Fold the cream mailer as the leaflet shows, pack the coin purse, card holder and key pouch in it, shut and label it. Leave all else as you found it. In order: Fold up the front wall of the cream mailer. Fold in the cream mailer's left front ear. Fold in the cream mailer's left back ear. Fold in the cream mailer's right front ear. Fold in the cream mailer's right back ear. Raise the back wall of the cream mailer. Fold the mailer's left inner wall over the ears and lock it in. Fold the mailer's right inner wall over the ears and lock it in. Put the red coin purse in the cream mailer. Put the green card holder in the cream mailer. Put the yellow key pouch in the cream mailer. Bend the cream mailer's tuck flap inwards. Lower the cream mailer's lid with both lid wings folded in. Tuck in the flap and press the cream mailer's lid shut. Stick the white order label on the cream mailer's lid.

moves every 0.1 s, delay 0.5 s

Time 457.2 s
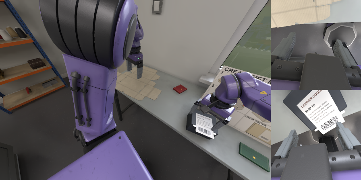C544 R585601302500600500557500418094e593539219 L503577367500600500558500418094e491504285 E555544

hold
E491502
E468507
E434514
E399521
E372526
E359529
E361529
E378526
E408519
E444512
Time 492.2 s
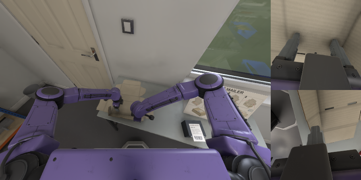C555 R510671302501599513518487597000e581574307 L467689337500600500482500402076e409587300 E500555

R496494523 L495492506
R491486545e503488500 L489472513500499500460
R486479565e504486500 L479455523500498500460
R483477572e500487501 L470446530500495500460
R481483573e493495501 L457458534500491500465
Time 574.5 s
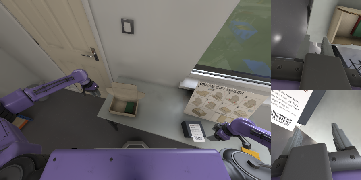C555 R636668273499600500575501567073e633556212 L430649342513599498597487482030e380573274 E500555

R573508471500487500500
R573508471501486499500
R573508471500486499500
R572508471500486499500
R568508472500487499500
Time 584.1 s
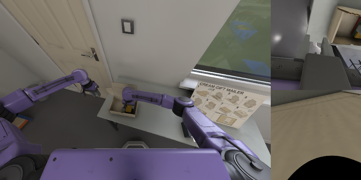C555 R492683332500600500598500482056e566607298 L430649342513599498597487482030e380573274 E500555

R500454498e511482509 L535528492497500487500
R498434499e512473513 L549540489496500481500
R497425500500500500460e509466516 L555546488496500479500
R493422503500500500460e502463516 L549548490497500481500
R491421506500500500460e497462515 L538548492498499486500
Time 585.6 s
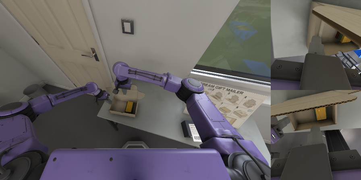C555 R485627338500600500598500482000e563579309 L451673338541591493590459484000e386586281 E500555

R500505505
hold
hold
hold
R497503488
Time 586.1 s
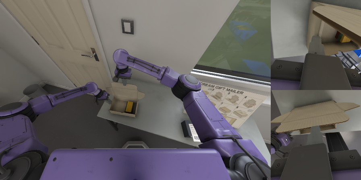C555 R486623349500600500598500482000e558577308 L451673338541591493589458484000e386586280 E500555

R494505475
R493508466e513505500
R493512465e510508500
R493515469e509510499
R494519473e506511499
R495525479e505515498
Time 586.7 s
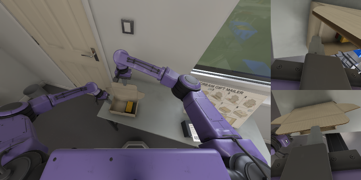C555 R486624348500600500598500482000e558577308 L451673338541591493589458484000e386586280 E500555

R496531483
R497540489
R498545494
R499544499e500525495
R499541504e499525494
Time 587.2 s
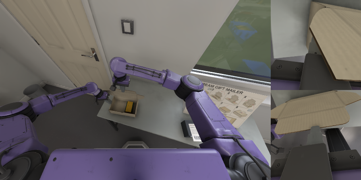C555 R483626335500600501598500482000e562579309 L451673339541591494590459484000e386586281 E500555

R501538512
R502531516
R501514510
R500493501500500500500 L498505500499501501540
R499473497e503485504 L493487504500503501540
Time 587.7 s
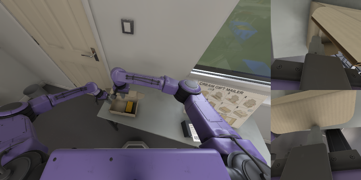C555 R483639331500600500598500482000e563585307 L451673338541591493590459484000e386586280 E500555

R500459499500500501540e504480505 L487466509500507502540
R505451506500498503540e509479505 L482444514500509502540
R511450511500494506540e517482504 L479430516500511501540
R521463516500490510540e531495500 L479426516500511501540
R530481518500486514537e542511495 L480426517500512501540
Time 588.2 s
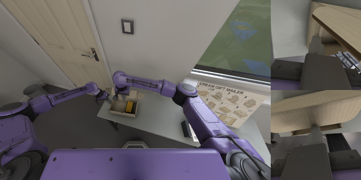C555 R483645334500600500598500482000e562590306 L451673338541591493589458484000e386586280 E500555

R535496519499483517500e547524490 L485427520500513501540
R537504520499482519500 L494432524500514501521
R537506520499481520500 L515450530500516501500
R537509520500482519500 L535472534500516501500
R537519522500484517500e532529480 L551499532500515501500e549504547
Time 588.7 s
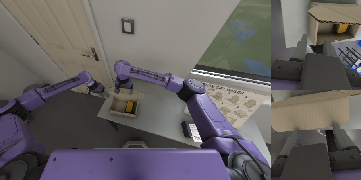C555 R487629336494600500599506488086e567583307 L445653342539592488588460473055e384579279 E500555

R536528525500487514500e523528481 L556516528500513500500
R527527520e513522486 L543520518
R516518512500495505500 L526515509
hold
hold
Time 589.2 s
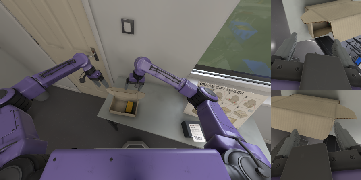C555 R501631344468595494594532513086e587594301 L449633354534592481581461456086e393572290 E500555

hold
hold
hold
hold
R500507501 L500507501
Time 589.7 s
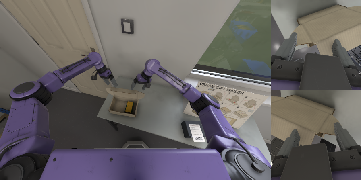C555 R508638349461592491590540520086e590600297 L460638358533592478577460450086e402575296 E500555

R500514502500501500500 L500514502
R500520502 L501520503
R501521502 L501521503
R501516501 L501516501
hold
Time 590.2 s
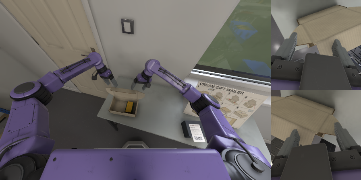C555 R508638349461592491590540520086e590600297 L460638358533592478577460450086e402575296 E500555

hold
hold
hold
R501504500500508498500e504505496 L499505499500491502500
R502504496500516498500e510506493 L497505496500483502500
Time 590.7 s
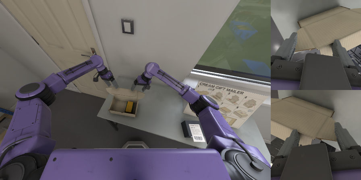C555 R508643350461592492589540519086e590602297 L460643359534592478577460450086e404577298 E500555

R502504493500524498500e514506491 L497505493501476502500
R501504491500527498500e516504490 L497505491501473502500
R500504490500528498500e515503491 L497505490501471502500
R499504490500528499500e514503491 L498505489500471501500
R497504490500528500500e512504491 L500505488499471499500
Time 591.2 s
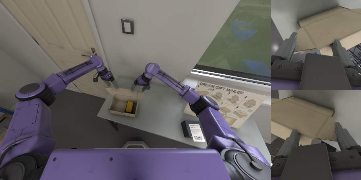C555 R508644350460591493590541517086e590602296 L460643359535591479578459452086e404577298 E500555

R495504490500528502493 L503505487499471497493
R493504490500528504500 L505505487499472495500
R491503490501528506486 L506504487500473493488
R489503491503525509500e509512486 L508504487500476489500
R488504492506521513485 L509504487501480485485
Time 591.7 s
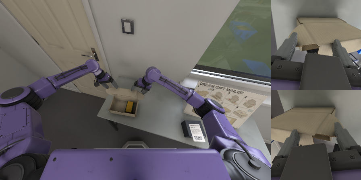C555 R508643346460591507590540487086e596604293 L459643356539592492590460481086e395576291 E500555

R486505488507510516500 L508506482501492482500e481513472
R489509482507499516497 L502510477501503482497e484516474
R489511478507488515500 L501513473501514483500e488518478
R491513475507482514500 L499515471501520485500
R492515475506478513497 L498517471500523487497
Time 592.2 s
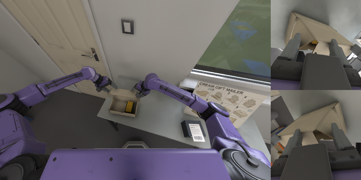C555 R505643342457587523577549459061e600606289 L461643351549587507586451511060e386575283 E500555

R493517474504477511500 L497521471500524488500
R497524471501479504500 L494528471499521488500
R500530467499483497509e503504492 L492536469499516487513
R501528468497488488500e496502501 L492540472497510483500
R503521474496493482500e491499510 L493538477497505481515
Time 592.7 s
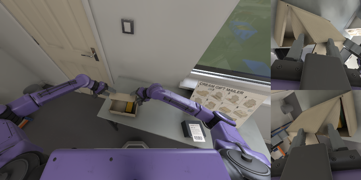C555 R501645335439574528568567469053e607612279 L461645342568574504573432504053e380580273 E500555

R503512483497497483500 L495532484497502483500
R503504491499499488500 L497526490498500487500
R503492494504497491500 L499519495499500493500
R502481493509494490500
R496477492513491488500 L499508499499500500503
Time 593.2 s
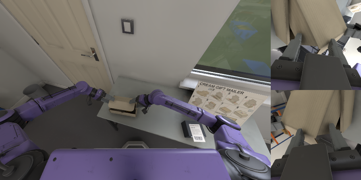C555 R501655322436575512574566486062e609613274 L458657330580558485557419490076e381588271 E500555

R488480491515489486460e483495520
R475490491515488485460e470502524
R465499492515488485460e458506526
R458505492516489485471e450508526
R455508493516489485500e445507525
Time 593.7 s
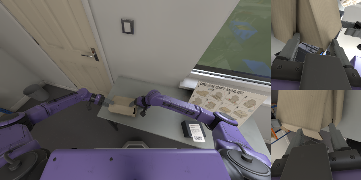C555 R501652319447584514584554493062e607610279 L458663328587547484546412491077e382593271 E500555

R454509493516489485500e442506522
R454510492516489485500e441504519 L496506501
R454510492516488485500e440503515
R454510493516489485500e439501511
R454510493516488485500e439499508
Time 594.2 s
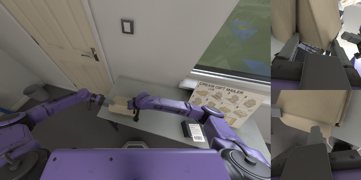C555 R492651316460589523592538514000e597611287 L458663328587547484546412491077e382593271 E500555

R456509494516489486500e442498504
R467506495512492490500
hold
hold
R497501501
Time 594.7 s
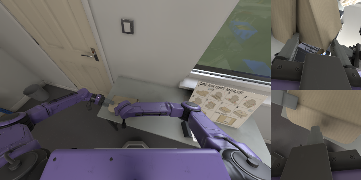C555 R475654313473589537593515533000e575613294 L458663328587547484546412491077e382593272 E500555

hold
hold
hold
hold
R499501502
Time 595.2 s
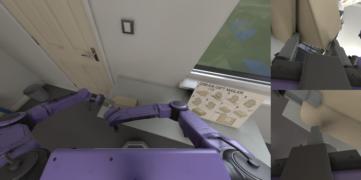C555 R465656311479586546591500541000e560612295 L458663328587547484546412491077e382593272 E500555

R498502503
hold
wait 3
L496503501501500508500
L495500501502501513497
L494497502503501518500
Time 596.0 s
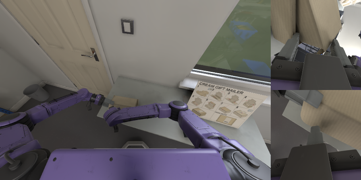C555 R465656311479586546591500541000e559612295 L458663328587547484546412491077e382593272 E500555

L496494502503501519500
L498495501502501513500
L501496500501501506500
L502498499500501499500
L502500499499500495497
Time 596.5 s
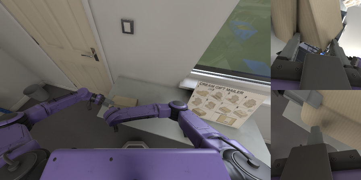C555 R465656311479586546591500542000e560612295 L457663327582555484554416489074e382590271 E500555

L502503500499500494500
L501506500499500494500e503511499
L501508500499500494500
L501509500499500495505
hold
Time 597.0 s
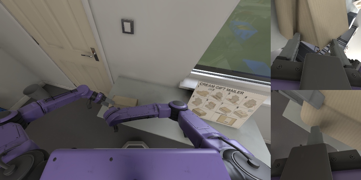C555 R465656311479586546591500542000e560612295 L457661327576563484561422487074e381587271 E500555

L500505500
hold
hold
hold
R496509507500501500500
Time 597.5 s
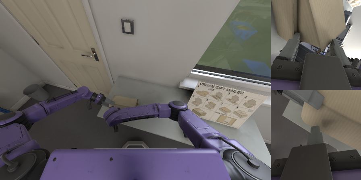C555 R465656311479586546591500542000e560612295 L458663328581556483555417488076e382591271 E500555

R494517513500502500500
R494523518500503500500
R497522519
R500519518e500502499 L500506500499500500500
R502515519500500500500e503502499
R504512520
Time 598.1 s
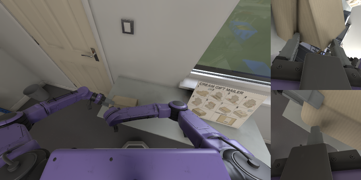C555 R464658312479586546591500541000e559612295 L457663328582555483554417488076e382591271 E500555

R504509519
R503509515 L499507500
R502509509 L498508500499501500500
R501510504 L497509500
R500511501 L497510500499501500495
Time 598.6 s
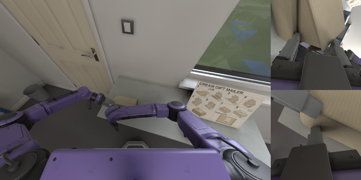C555 R464665318480586546592500539000e558613295 L457663328582555483554417488076e382591272 E500555

R500511499 L497511500
R500511499 L498511501500500499494
R499511498 L497511500
R499510498 L497510500
L498510500499500500500
